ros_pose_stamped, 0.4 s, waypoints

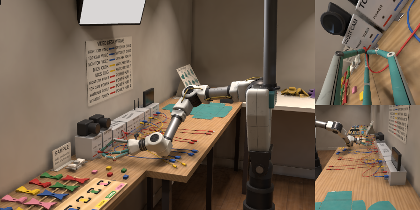R 774 48 38, 95 11 -28, -28 -4 -96, 7, tips 0 -17 201, 6 1 198, -6 1 199. Base. Camera -145 1704 717, 35 -91 -22, -93 -36 0
pose: {position: {x: 0.7740, y: 0.0481, z: 0.0380}, orientation: {x: -0.600, y: 0.531, z: -0.399, w: 0.446}}
gripper: {position: 0.0067}
thumb: {thumb_x: 0.0000, thumb_y: -0.0167, thumb_z: 0.2011}
index: {index_x: 0.0060, index_y: 0.0014, index_z: 0.1984}
middle: {middle_x: -0.0063, middle_y: 0.0009, middle_z: 0.1987}
base: {forward: 0.0000, left: 0.0000, turn_left: 0.000}

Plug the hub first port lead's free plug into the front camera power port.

pose: {position: {x: 0.7789, y: 0.0476, z: 0.0372}, orientation: {x: -0.617, y: 0.506, z: -0.382, w: 0.466}}
gripper: {position: 0.0000}
thumb: {thumb_x: 0.0000, thumb_y: -0.0101, thumb_z: 0.1993}
index: {index_x: 0.0024, index_y: -0.0042, index_z: 0.1963}
middle: {middle_x: -0.0034, middle_y: -0.0016, middle_z: 0.1973}
base: {forward: -0.0001, left: 0.0000, turn_left: 0.000}
